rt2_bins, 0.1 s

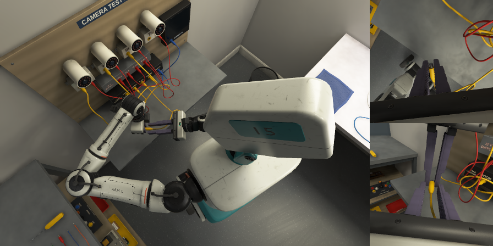R 374 193 129, 48 81 -33, 86 -51 0, 28. L 392 223 129, 0 0 -100, 85 -52 0, 13. Base. Camera 53 242 1038, 27 -21 -94, -51 -86 4

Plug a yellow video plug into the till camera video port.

0 128 129 127 128 128 128 200 128 128 128 128 128 128 255 128 128 128
